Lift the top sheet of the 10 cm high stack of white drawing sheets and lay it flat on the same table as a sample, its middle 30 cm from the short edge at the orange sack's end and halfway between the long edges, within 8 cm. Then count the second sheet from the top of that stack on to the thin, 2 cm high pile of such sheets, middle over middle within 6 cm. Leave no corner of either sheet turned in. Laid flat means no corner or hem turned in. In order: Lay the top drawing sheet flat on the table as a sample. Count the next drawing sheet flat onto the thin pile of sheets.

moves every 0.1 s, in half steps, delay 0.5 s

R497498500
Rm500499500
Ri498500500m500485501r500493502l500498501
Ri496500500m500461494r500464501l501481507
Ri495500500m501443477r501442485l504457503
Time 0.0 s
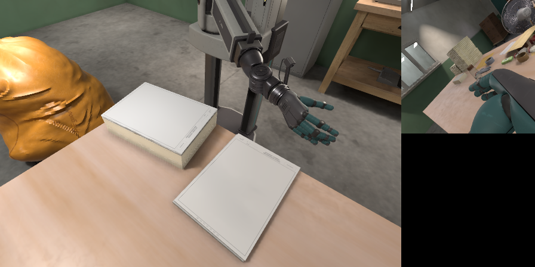C547 R588594352594516469469497405093t515490622i521603619m504605623r487605619l472601598e543586418

Rm502450466r503440464l509440482
Rm502472471r504463462l509453467
Rr503485473
Rm501497494l502495488
Rm500499498r500499495l502498494
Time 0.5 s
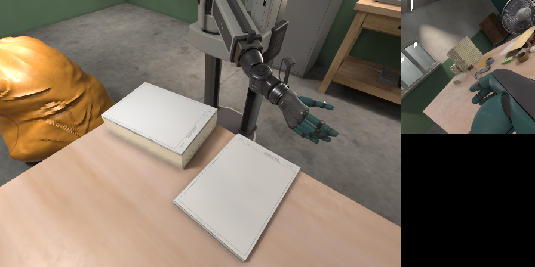C547 R588594352594516469469497405085t515490622i518603619m504576621r487582623l472589604e543586418

R492498501504494501500t500504500i500497501r500500497
R485498503510486503500t500508500i499494502
R474504508518482506500t500510500i499491502
R463516509527482511500t500510500i499490503
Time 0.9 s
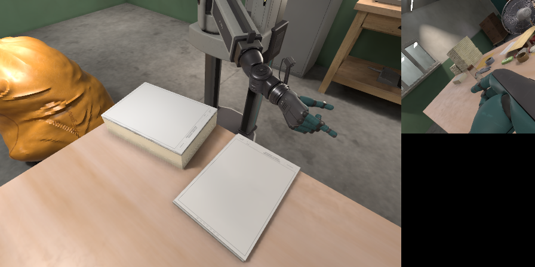C547 R588594352594516469469497405065t515490622i516603619m506537588r491532582l481534575e543586418

R454528507535486514500t500507500i500491502
R447534507538492516500
R441538505537500518500t500503500i500498500
R436538504535506520500t500503500i500499500
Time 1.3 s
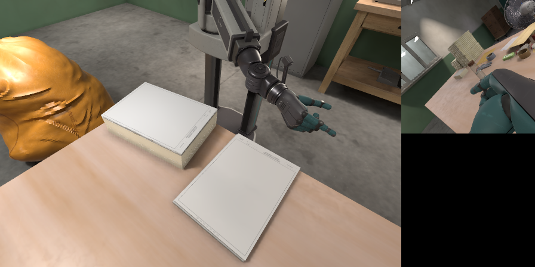C547 R587594352595518476475501403057t515496622i515599620m506537587r491532578l482532571e541584417

R434540504534510518500t500504500i500494501m500500499
R431538505534514518500t501517499i501480501m500498496r500499496l501500497
R426534504532516517500t500501500i500501500m500499500r500499500l500501500
R425532503531518519500t500496500m500500501r500500501
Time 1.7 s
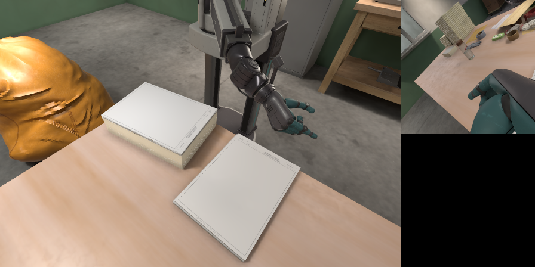C547 R577600355594532489482522404044t515504622i515589622m506537587r491532578l482532571e532579413

R424532504530522520500m500501502
R422530506527524521500l501500501
R421526507525524519500
R421522507524526518500
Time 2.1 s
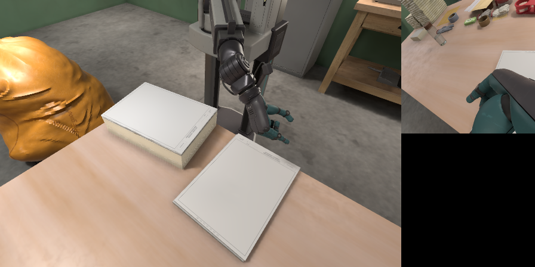C547 R563609356589545491470542414027t516514622i516577623m506535585r492531577l482532569e525576411

R420520509521528519500
R419520511521530519500
R417516512518530519500
R419514511518530519500
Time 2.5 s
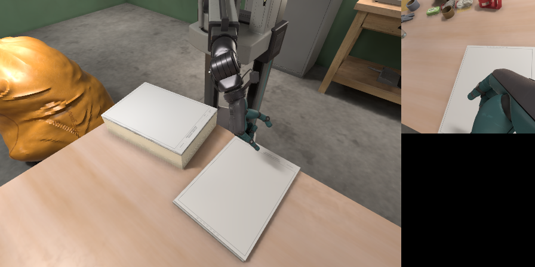C547 R547616357580559488451553430040t515507622i515588622m506536587r492531578l482533570e520573410

R417510512515532519500
R419508513514532521500
R419506516513532520500
R419504516511534519500
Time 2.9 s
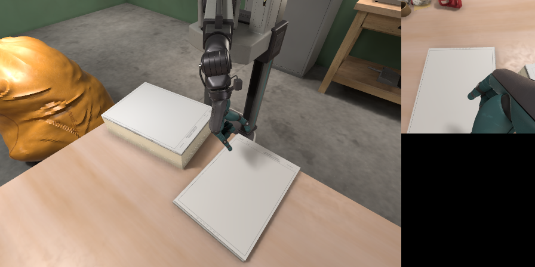C547 R530621359569570483432555451040t515507622i515588622m506536587r492531579l482532571e515571409

R418502518510534520500
R420498519509534522500
R421496520506534522500
R423496522504534521500
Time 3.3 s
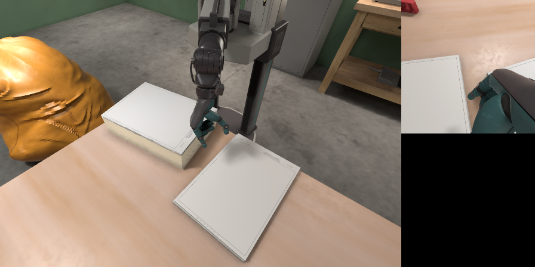C547 R512624361554581477416548475040t515507622i515588622m506536587r492531579l482532570e510570409

R426496524504532521500
R426494524503532522500
R426494527502534524500
R428494528502534524500
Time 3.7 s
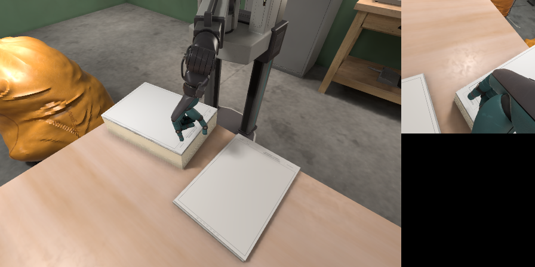C547 R494624365535589471407537500040t515507622i515588622m506536587r492531579l482532570e506570408

R431496528500532523500
R434498527497530523500
R441504525499528522500
R452512523498522519500
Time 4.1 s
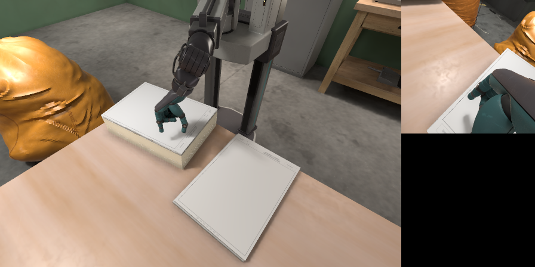C547 R478623370514593467405522523040t515507622i515588622m506536587r492531579l482532570e502570409

R464522518498516516500
R476532515499510512500
R488530509499506504500
hold
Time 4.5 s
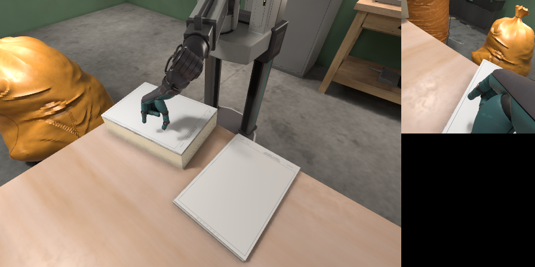C547 R462622376490593465411508545040t515507622i515588622m506536587r492531579l482532570e499572409

R497504500
hold
hold
hold
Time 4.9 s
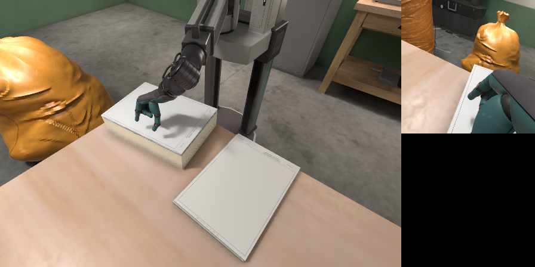C547 R455626380478591466416500554040t515507622i515588622m506536587r492531579l482532570e497579409

hold
R497500500
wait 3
R500504500
R500508500500500497500
R502510501498500496500
R502510501498500496500
R502512501
R500512500
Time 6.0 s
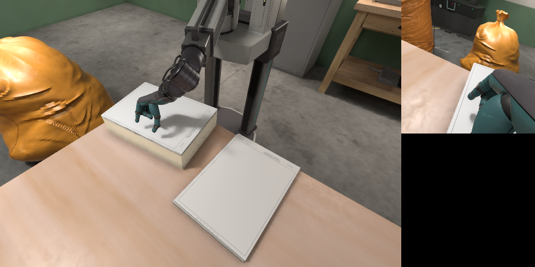C547 R455628380478591466416500555040t515507622i515588622m506536587r492531579l482532570e497580409

R498512499
R497512500
R497512500
R497512500
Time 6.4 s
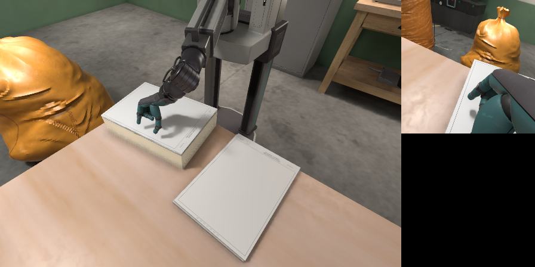C547 R456630380480591465416502555040t515507622i515588622m506536587r492531579l482532570e497581410

R497512500
R497512500
R497512500
R497512500
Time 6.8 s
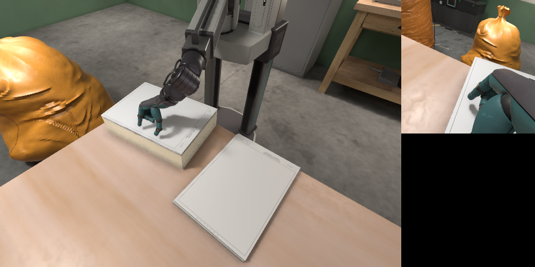C547 R456632380480591465416502555040t515507622i515588622m506536587r492531579l482532570e497583409

R499512502
R500512500
R497500500t499500500
Ri499500500
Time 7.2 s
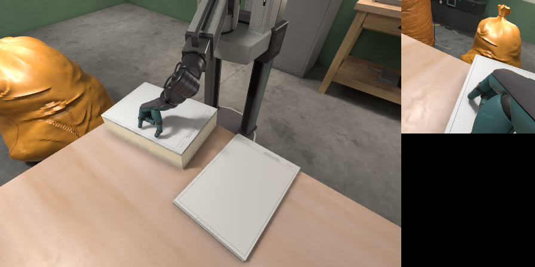C547 R456635380480591465416502555040t515507622i515588622m506536587r492531579l482532570e497585409

Rt498500500
R498502499i499500500
hold
hold
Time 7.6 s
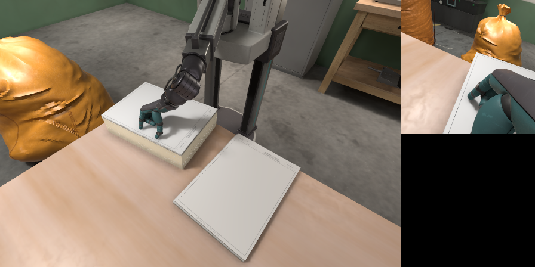C547 R456636380479591465416502555040t517507622i516588622m506536587r492531579l482532570e497587409

hold
R498504499
R498506499
hold
Rt498500500
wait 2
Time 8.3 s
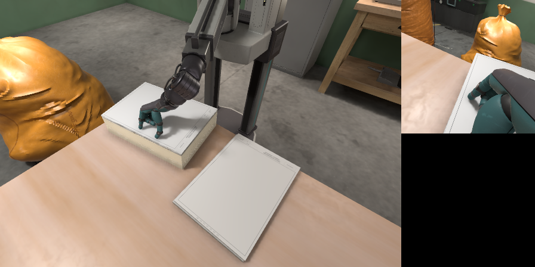C547 R456636380480591465416502555040t515507622i515588622m506536587r492531579l482532570e497587409

Rt499502500i499497500
R497506500t500506500i500493500
Rt500509500i500490501
Rt499511500i500487501
Rt499500500i500493501r500500499
Rt500516498i501476498m500499498r500499497l500500498
Rt502535492i504459492m500498496r500499496l501499496
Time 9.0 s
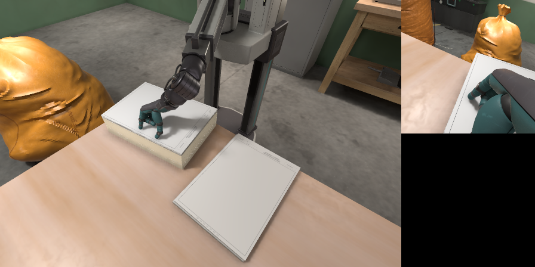C547 R456636380480591465416502555040t515507622i515588622m506536587r492531579l482532570e497587409

Rt503547485i506448483m500498496r500499496
Rt503539483i506457480m500498496r500499496l502499496
R498502499t502526487i504473484m500498496r500499496l502500496
Rt502524488m500499496r500499496l501500496
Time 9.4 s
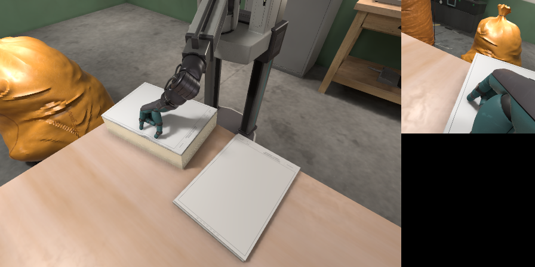C547 R456636380479591465416502555036t516509622i516584623m506536587r492531579l482532570e497587409

Ri505472484m500499496r500499496l501499496
Rt502526486i506468482m501499496r500499496l500499496
Rt502526485i506467481m501499496r500499496l501500496
Rt503528484i507466480m500499496r500499496
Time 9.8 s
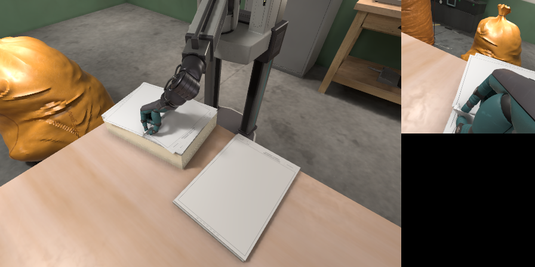C547 R456637380479591465416502555000t518535617i518554619m506534582r492530574l483531566e497587409

R501500498t503529483i507465478m500499496r500500496l500501498
R498502499500500500500t504534480i509462474m500500497r500500496
Rt504535480i509461473m500500498
Rt504535479i509460472m500501498r500500497
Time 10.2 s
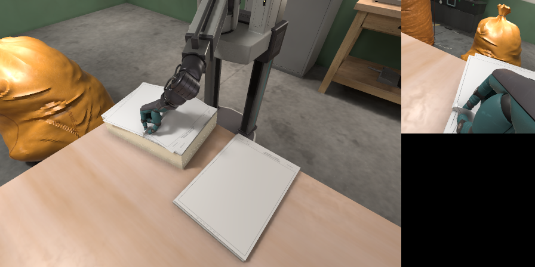C547 R456636380479591465416502555000t518537617i518554620m507532577r492529570l483530560e497587409

R498502499m500501498
hold
Rt503528485i508464478m500500499l501500500
Rt502521491i506471485m500500499l501500499
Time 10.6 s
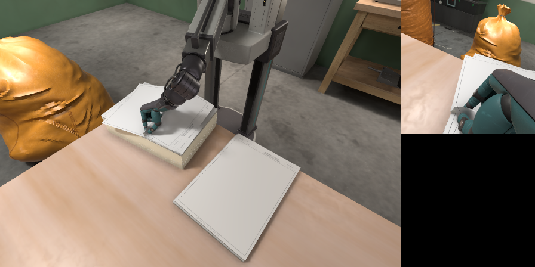C547 R456636380479591465416502555000t517539617i517553620m507531572r492529565l483531557e497587409

Rt501513496i504479491r500499498
Rt499505499i502486495
Rt499502500i502489496r499500499
Rt499500501i501492498l500500502
Rt499500501i501495499m500500502r499501501l500500504
Rt499500501i500497499m500500505r500501503l501500505
Rm500501507r500501504l501500506
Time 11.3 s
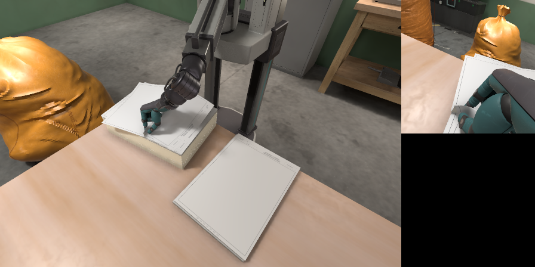C547 R456636380479591465416502555000t517540619i517555621m507532569r493528563l483531555e497587409

Rm500501507r500501504l500500506
Rm500501506r499501504l500500506
Rt499500500m500501505r499500504l500500505
Rm499501504r500500503l500501504
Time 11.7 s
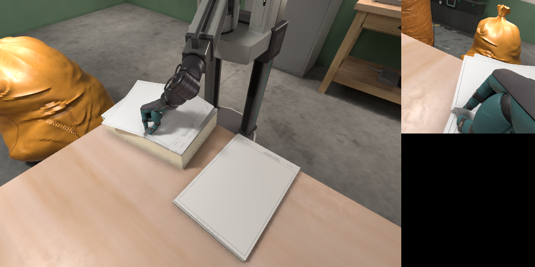C547 R456636380479591465416502555000t516537621i517553620m507532570r492529564l483531557e497587409

Rm499501503r500500502l500501504
Ri500499499m500501502r500501502
Rm500501502
Rr500500501l501500502
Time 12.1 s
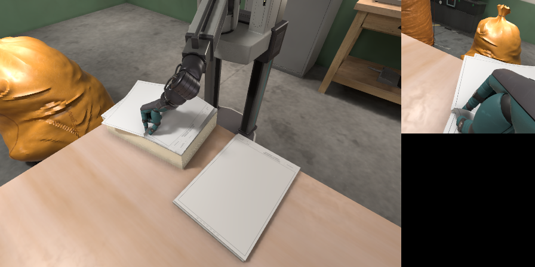C547 R456636380479591465416502555000t516536621i517553620m507533579r492530571l483531563e497587409

Ri500499500
Rm500500501
Rl500501502
hold
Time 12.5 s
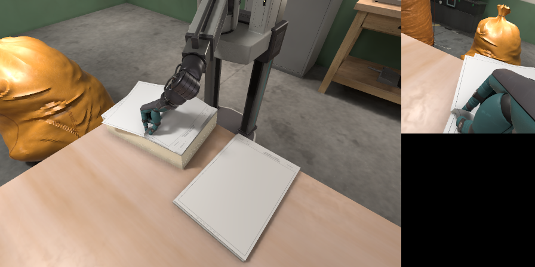C547 R456636380479591465416502555000t516536621i517553620m506535583r492530574l482532567e497587409

hold
hold
Rr499500500
hold
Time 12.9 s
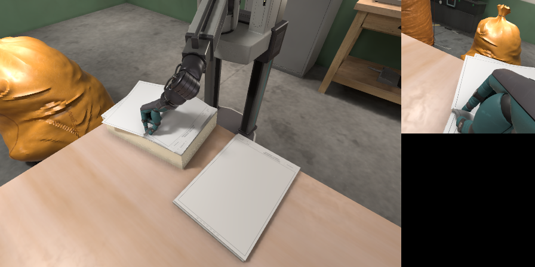C547 R456636380479591465416502555000t516536621i517553620m506535584r492530576l482531567e497587409

R497500498t500503499i501497499m500501501
R495486496t500510497i502490497m500500499r500500498l501500500
R495470494t501517493i503483493m500499496r501499496l501499497
R495454494t502521491i504479490l502499496
R495442491t502522490m500498496r500499496l502500496
R493430490i504479490m500499496r500499496l502500496
R493418487500498503500t502522490m500499496r500499496l501500496
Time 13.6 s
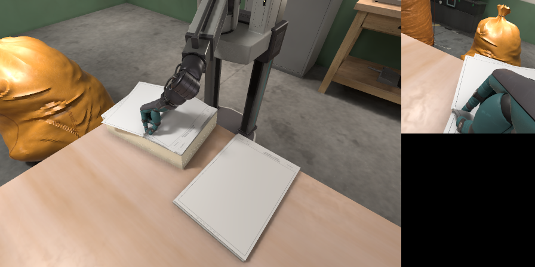C547 R456636380479591465416502555000t516536621i518552620m506535585r491531576l482532568e497587409

R491406485m501499496r500499496l500499496
R491400483500496500500t502523490m501499496r500499496l500500497
R489398481500496500500m500499496r500499496l500500497
R487398480500494500500m500499496r500500496
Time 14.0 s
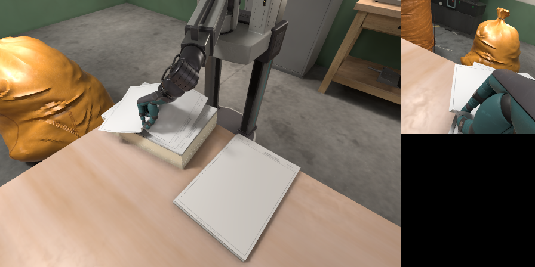C547 R456625378479591465416502555000t515537621i517551620m506534580r492529572l483531563e496579408

R485398476499492502500m500500497
R485400471500492503500i504478489m500500497
R481402465500490503500r500501498
R478406460500488503500
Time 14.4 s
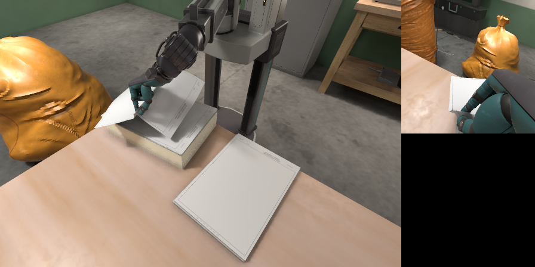C547 R454605375480591465415501553000t515537621i517551620m507532575r492528568l483531559e495564406

R475418461500488503500
R478434463500490503500
R486464479
R493488492
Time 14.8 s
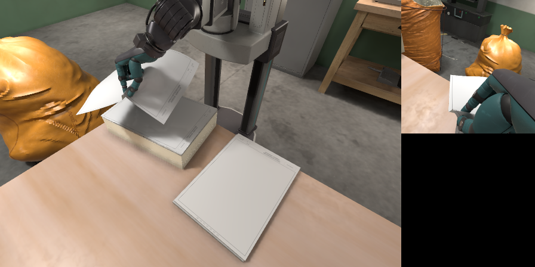C547 R452584370480591464413500549000t516537621i518551620m507532571r492528565l483531557e493547402

hold
hold
hold
hold
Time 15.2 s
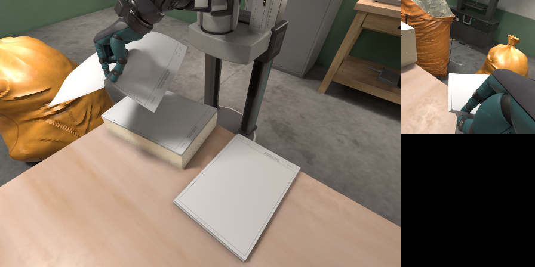C547 R448568362482591463409499542000t516537621i518551620m507532570r492529564l483531557e490532396

hold
hold
hold
hold
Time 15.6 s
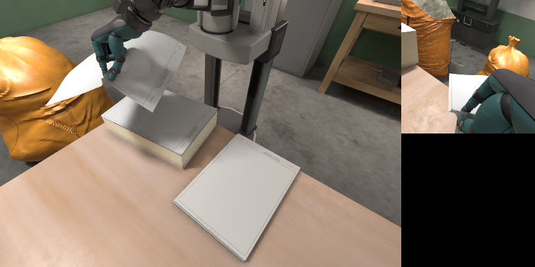C547 R448567362481591463409498542000t516537621i518551620m507532570r492529564l483531557e489531395

hold
hold
hold
hold
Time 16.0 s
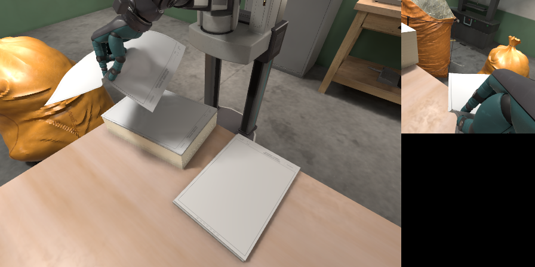C547 R448568362481591463409498542000t516537621i518551620m507532570r492529564l483531557e489531395

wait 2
R497500498501498498500
R489502484502488497500
R483506467504478495500
R477510452505470494500
R474510445505466494500
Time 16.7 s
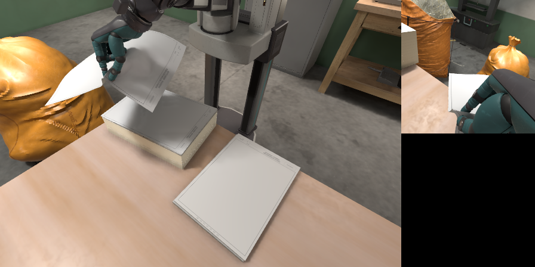C547 R448568362481591463409498542000t516537621i518551620m507532570r492529564l483531557e489531395

R469512441504462495500
R468512440502460494500
R466514439500460497500
R463518439498460499500
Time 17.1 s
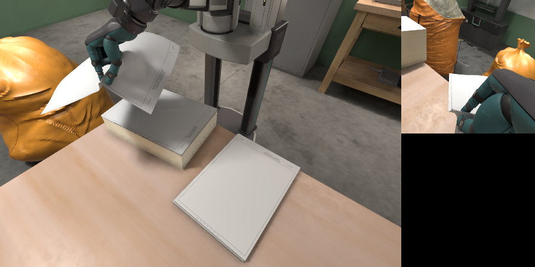C547 R446569357487592463405500532000t516537621i518551620m507532570r492529564l483531557e487531394

R460524437498460503500
R457530434496460505500
R454546432494462505500
R451560432491464508500
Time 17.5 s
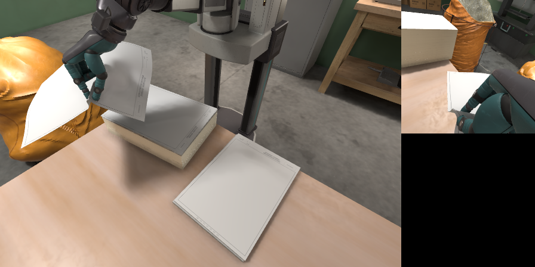C547 R441571345501594465400503506000t516537621i518551620m507532570r492529564l483531557e477531388

R455576437491468511500
R461588442493474510500
R472598451492482507500
R479604459492488507500
